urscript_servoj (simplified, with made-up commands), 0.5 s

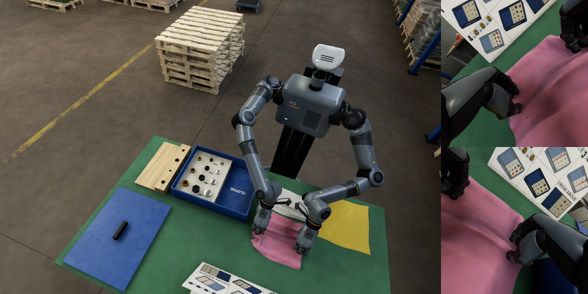R joints 89 23 -104 62 -107 46 -113, 628 48 858, -9 -1 -100, 99 9 -9, 20, tips 17 28 124, 25 65 125, 6 65 125, -14 65 121. L joints 26 45 -39 99 27 -69 50, 614 226 858, -9 -1 -100, -99 -8 9, 20, tips 17 -29 123, 25 -66 124, 6 -65 124, -14 -66 121. Torso joints 683. Base. Camera 1149 80 1985, -58 -31 -76, -51 86 3
right: servoj([1.5538, 0.4025, -1.8087, 1.0823, -1.8606, 0.7964, -1.9783])
right: rq_move(201)
right: set_thumb([0.017, 0.028, 0.124])
right: set_index([0.025, 0.065, 0.125])
right: set_middle([0.006, 0.065, 0.125])
right: set_ring([-0.014, 0.065, 0.121])
left: servoj([0.4607, 0.7806, -0.6786, 1.7348, 0.4750, -1.2111, 0.8756])
left: rq_move(203)
left: set_thumb([0.017, -0.029, 0.123])
left: set_index([0.025, -0.066, 0.124])
left: set_middle([0.006, -0.065, 0.124])
left: set_ring([-0.014, -0.066, 0.121])
set_torso([0.683])
set_base([0.000, 0.000, 0.0000])

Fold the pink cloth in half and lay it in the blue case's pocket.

right: servoj([1.5737, 0.4004, -1.8401, 1.1315, -1.9520, 0.7816, -1.8581])
right: rq_move(198)
right: set_index([0.025, 0.067, 0.125])
right: set_ring([-0.014, 0.066, 0.121])
left: servoj([0.4608, 0.7779, -0.6825, 1.7267, 0.4767, -1.2094, 0.8738])
left: rq_move(185)
left: set_thumb([0.017, -0.024, 0.124])
left: set_index([0.025, -0.069, 0.125])
set_base([0.000, 0.000, 0.0002])
